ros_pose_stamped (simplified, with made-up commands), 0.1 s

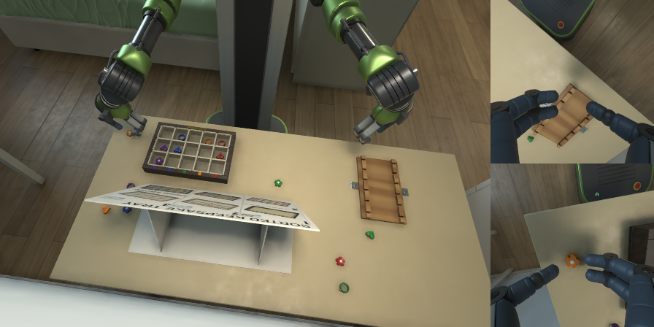R 341 -344 19, 0 0 -100, 9 100 0, 34, tips 0 -26 130, 12 25 131, -12 25 131. L 322 379 110, 0 0 -100, -54 84 0, 36, tips 0 27 130, 12 -26 131, -12 -26 131. Base. Camera 797 56 730, -48 -3 -88, -11 99 3
right_pose: {position: {x: 0.3407, y: -0.3437, z: 0.0188}, orientation: {x: -0.045, y: -0.999, z: -0.001, w: 0.002}}
right_gripper: {position: 0.0337}
right_thumb: {thumb_x: 0.0000, thumb_y: -0.0261, thumb_z: 0.1296}
right_index: {index_x: 0.0115, index_y: 0.0246, index_z: 0.1312}
right_middle: {middle_x: -0.0115, middle_y: 0.0247, middle_z: 0.1310}
left_pose: {position: {x: 0.3218, y: 0.3790, z: 0.1098}, orientation: {x: 0.282, y: -0.959, z: 0.000, w: 0.001}}
left_gripper: {position: 0.0360}
left_thumb: {thumb_x: 0.0000, thumb_y: 0.0272, thumb_z: 0.1297}
left_index: {index_x: 0.0115, index_y: -0.0262, index_z: 0.1311}
left_middle: {middle_x: -0.0115, middle_y: -0.0257, middle_z: 0.1310}
base: {forward: 0.0000, left: 0.0000, turn_left: 0.000}

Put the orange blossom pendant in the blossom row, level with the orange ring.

right_pose: {position: {x: 0.3425, y: -0.3439, z: 0.0104}, orientation: {x: -0.040, y: -0.999, z: 0.003, w: 0.003}}
right_gripper: {position: 0.0234}
right_thumb: {thumb_x: 0.0000, thumb_y: -0.0211, thumb_z: 0.1296}
right_index: {index_x: 0.0115, index_y: 0.0186, index_z: 0.1312}
right_middle: {middle_x: -0.0115, middle_y: 0.0197, middle_z: 0.1310}
left_pose: {position: {x: 0.3216, y: 0.3790, z: 0.1099}, orientation: {x: 0.282, y: -0.959, z: 0.000, w: 0.001}}
left_thumb: {thumb_x: 0.0000, thumb_y: 0.0271, thumb_z: 0.1297}
left_index: {index_x: 0.0115, index_y: -0.0263, index_z: 0.1310}
left_middle: {middle_x: -0.0115, middle_y: -0.0257, middle_z: 0.1309}
base: {forward: 0.0001, left: 0.0000, turn_left: 0.000}
